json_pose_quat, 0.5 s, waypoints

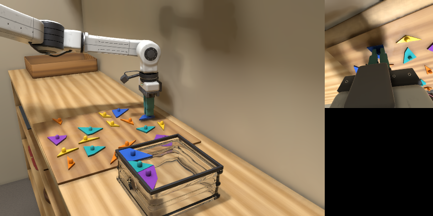R 902 107 36, 0 0 -100, -18 -98 0, 11. Base. Camera 422 -757 440, 49 79 -37, 85 -52 2
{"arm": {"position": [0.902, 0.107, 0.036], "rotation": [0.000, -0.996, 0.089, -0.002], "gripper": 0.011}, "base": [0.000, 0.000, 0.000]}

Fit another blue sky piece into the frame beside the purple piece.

{"arm": {"position": [0.871, 0.035, 0.096], "gripper": 0.000}}
